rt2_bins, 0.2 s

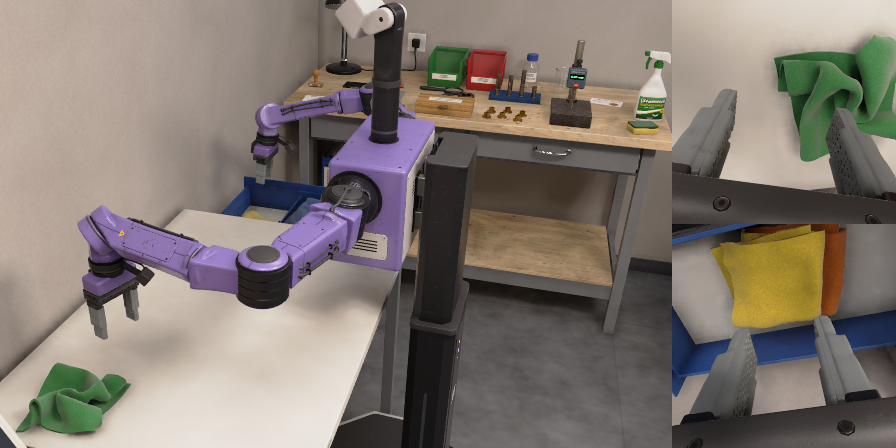R 548 -463 225, 14 -3 -99, 0 100 -3, 44. L 460 499 316, 0 0 -100, 30 95 0, 68. Base. Camera -303 1505 1159, 26 -85 -46, -95 -30 2

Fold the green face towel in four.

0 128 128 128 128 128 128 135 130 138 127 128 128 155 72 128 128 128
